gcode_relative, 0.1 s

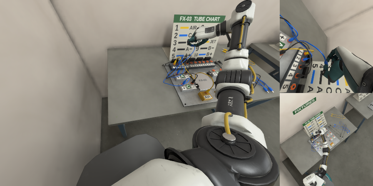R 510 -621 172, 43 -8 -90, 49 86 15, 2, tips 18 34 106, 18 58 108, 7 45 62, -10 43 56, -22 42 51. Base. Head -27 48. Camera 142 -42 487, 46 -30 -84, -45 -89 7

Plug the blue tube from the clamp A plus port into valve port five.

G91 G1 X-2.1 Y-5.5 Z-1.1 A3.5 B1.2 C-4.7 S0.5
